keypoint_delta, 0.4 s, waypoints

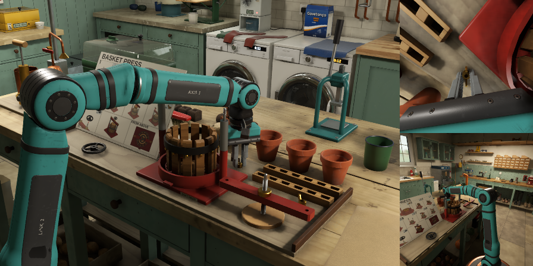R 124 632 1255, 0 100 0, -96 0 -29, 16. Camera 660, 0 39 92, 100 0 0

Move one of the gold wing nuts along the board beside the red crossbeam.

R500461500486500495516500504
